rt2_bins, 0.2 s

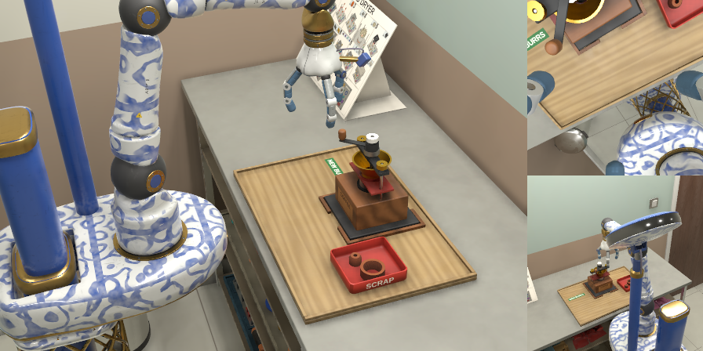R 452 1 319, 0 0 -100, -87 -50 0, 103, tips 0 -60 147, 52 30 147, -51 30 147. Base. Camera -11 -1308 1115, 20 80 -57, 96 -28 -6

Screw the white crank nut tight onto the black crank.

1 128 128 128 128 128 128 68 128 128 128 128 128 128 128 128 128 128 128 128
